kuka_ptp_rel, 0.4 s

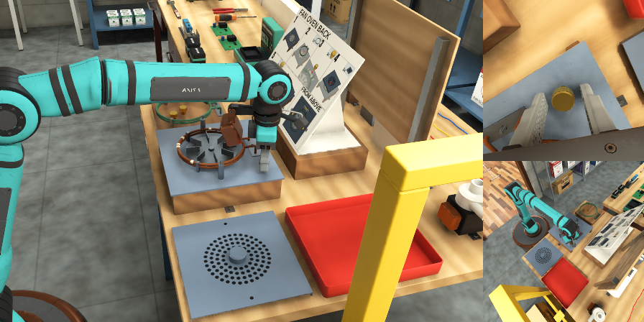R joints 23 15 84 0 82 -156, 750 -288 944, 0 0 -100, -73 -68 0, 40. Camera 26 -944 1649, 57 58 -59, 73 -68 3

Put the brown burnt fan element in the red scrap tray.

PTP_REL {A1 0.31, A2 -2.39, A3 -0.82, A4 1.63, A5 -0.14, A6 25.49}
GRIP(32.5)
